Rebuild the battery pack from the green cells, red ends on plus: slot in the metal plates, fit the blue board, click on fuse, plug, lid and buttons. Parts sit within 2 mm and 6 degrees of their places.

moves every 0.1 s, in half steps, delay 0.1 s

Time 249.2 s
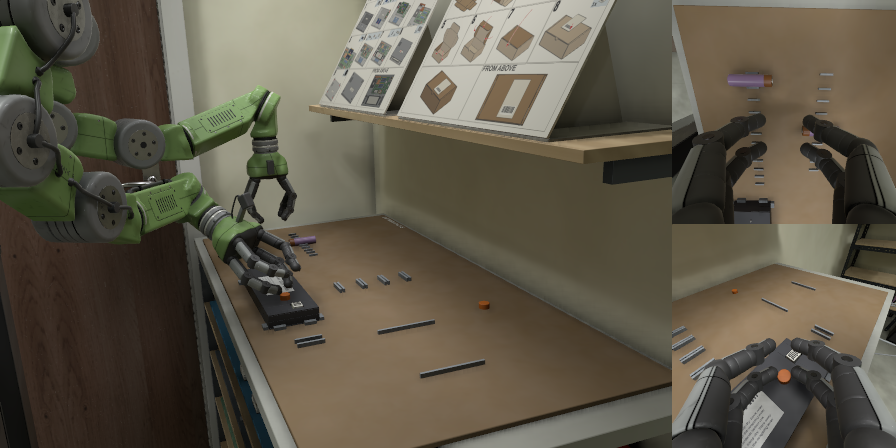C514 R472587494574549453447499415016t519484646i518516647m482516647r482485646e409543449 L456584598500600500595500530040t518528646i518472647m482472647r482528646e397533550

R538496495
R565496493e512500510
R589494492
R610494491
R621492490503498500500t500498500i500502500m500503500r500497500
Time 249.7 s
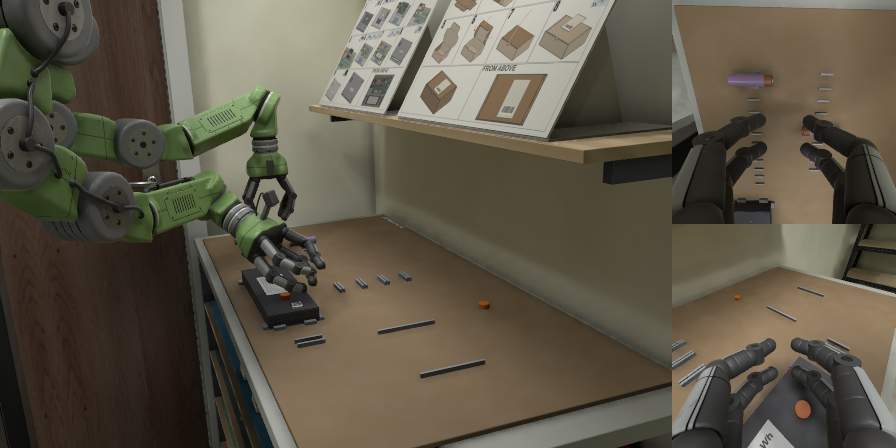C514 R485586493573549453446499416016t519484646i518516646m482516647r482485646e412543452 L456584598500600500595500530040t518528646i518472647m482472647r482528646e397533550

R628494490t500494500i500506500m500506500r500494500
R631496490
R631500490
R632504489
R630508489
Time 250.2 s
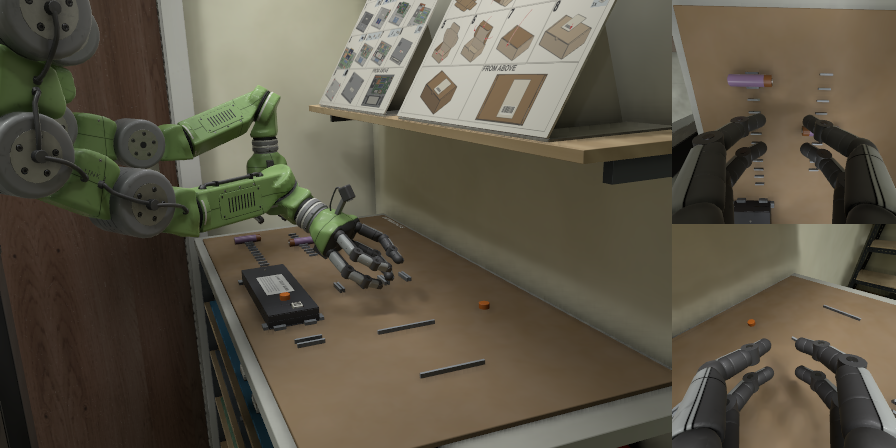C514 R518585491573549453446500416027t519478646i518521647m482521647r482479646e424543461 L456584598500600500595500530040t518528646i518472647m482472647r482528646e397533550

R627508489
R616508490
R602508492
R573512495
R548516495
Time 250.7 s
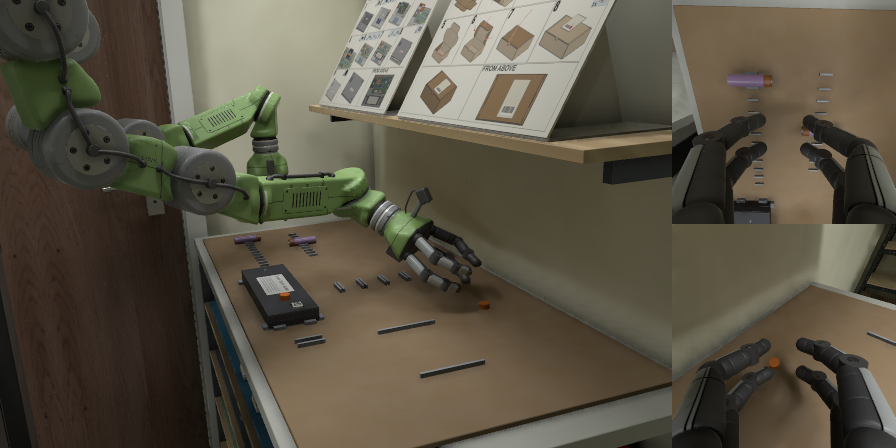C514 R549588489573549453446500416027t519478646i518522647m482521647r482479646e445538471 L456584598500600500595500530040t518528646i518472647m482472647r482528646e397533550

R522516495
R507510498
R498504499502500501500
hold
hold
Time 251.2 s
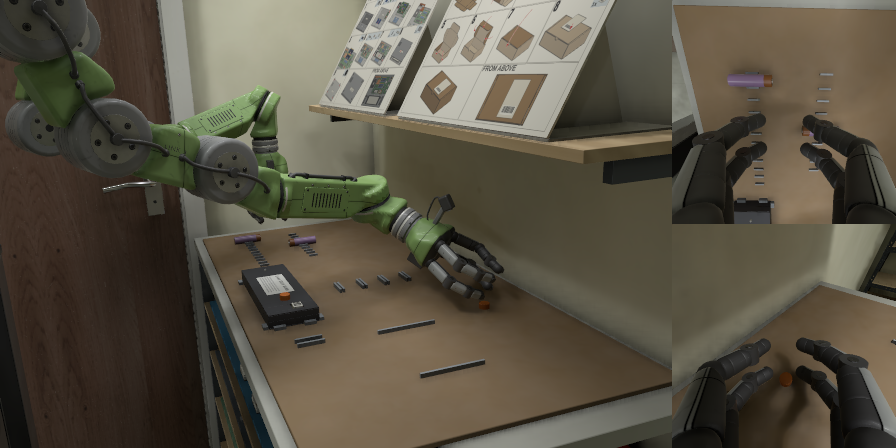C514 R556591489574550454447500415027t519478646i518522647m482521647r482479646e452535473 L456584598500600500595500530040t518528646i518472647m482472647r482528646e397533550

R498500499
hold
hold
hold
hold
